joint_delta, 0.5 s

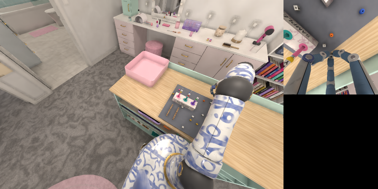R joints -10 52 -28 64 23 68 -34, 653 -54 112, 2 -1 -100, 96 29 1, 10, tips 0 -12 146, 12 8 146, -12 6 146. Torso joints 504. Base. Camera 0 190 716, 47 31 -83, 55 -83 0

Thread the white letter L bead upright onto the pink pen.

R395383537613435489418490t500504498i494496497m507498497 B500500500
